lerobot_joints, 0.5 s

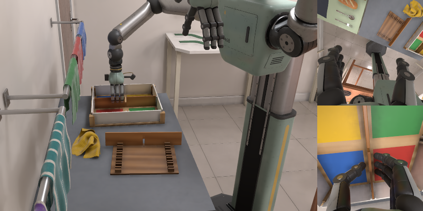R joints 92 72 -121 92 -57 4 37, 454 -486 63, 2 9 -100, 31 95 10, 19, tips 0 -20 144, 23 17 146, 0 17 146, -23 17 146. L joints 163 25 -133 104 -77 60 -120, 444 195 552, 0 0 -100, 0 -100 0, 126, tips 0 76 145, 23 -74 147, 0 -74 147, -23 -74 147. Torso joints 810. Base. Camera 993 1001 800, -42 -79 -44, -89 45 3
{"right_j1.pos": 91.9, "right_j2.pos": 72.4, "right_j3.pos": -121.4, "right_j4.pos": 91.7, "right_j5.pos": -57.2, "right_j6.pos": 4.2, "right_j7.pos": 37.4, "right_grip.pos": 15, "right_thumb_x.pos": 0.0, "right_thumb_y.pos": -19.5, "right_thumb_z.pos": 144.5, "right_index_x.pos": 23.0, "right_index_y.pos": 17.3, "right_index_z.pos": 146.3, "right_middle_x.pos": 0.0, "right_middle_y.pos": 17.3, "right_middle_z.pos": 146.0, "right_ring_x.pos": -23.0, "right_ring_y.pos": 17.3, "right_ring_z.pos": 146.2, "left_j1.pos": 163.5, "left_j2.pos": 25.2, "left_j3.pos": -133.4, "left_j4.pos": 104.2, "left_j5.pos": -76.6, "left_j6.pos": 60.0, "left_j7.pos": -120.0, "left_grip.pos": 100, "left_thumb_x.pos": 0.0, "left_thumb_y.pos": 75.7, "left_thumb_z.pos": 144.9, "left_index_x.pos": 23.0, "left_index_y.pos": -74.0, "left_index_z.pos": 146.6, "left_middle_x.pos": 0.0, "left_middle_y.pos": -74.0, "left_middle_z.pos": 146.6, "left_ring_x.pos": -23.0, "left_ring_y.pos": -74.0, "left_ring_z.pos": 146.6, "t1.pos": 810.1, "forward.pos": 0.0, "left.pos": 0.0, "turn_left.pos": 0.0}

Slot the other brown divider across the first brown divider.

{"right_j1.pos": 93.3, "right_j2.pos": 73.3, "right_j3.pos": -120.7, "right_j4.pos": 92.9, "right_j5.pos": -59.3, "right_j6.pos": 4.1, "right_j7.pos": 37.5, "right_grip.pos": 16, "right_thumb_x.pos": 0.0, "right_thumb_y.pos": -19.5, "right_thumb_z.pos": 144.5, "right_index_x.pos": 23.0, "right_index_y.pos": 17.8, "right_index_z.pos": 146.2, "right_middle_x.pos": 0.0, "right_middle_y.pos": 17.8, "right_middle_z.pos": 145.9, "right_ring_x.pos": -23.0, "right_ring_y.pos": 17.7, "right_ring_z.pos": 146.1, "left_j1.pos": 163.5, "left_j2.pos": 25.2, "left_j3.pos": -133.4, "left_j4.pos": 104.3, "left_j5.pos": -76.6, "left_j6.pos": 59.9, "left_j7.pos": -120.0, "left_grip.pos": 100, "left_thumb_x.pos": 0.0, "left_thumb_y.pos": 75.7, "left_thumb_z.pos": 144.9, "left_index_x.pos": 23.0, "left_index_y.pos": -74.0, "left_index_z.pos": 146.6, "left_middle_x.pos": 0.0, "left_middle_y.pos": -74.0, "left_middle_z.pos": 146.6, "left_ring_x.pos": -23.0, "left_ring_y.pos": -74.0, "left_ring_z.pos": 146.6, "t1.pos": 810.1, "forward.pos": 0.0, "left.pos": 0.0, "turn_left.pos": 0.0}
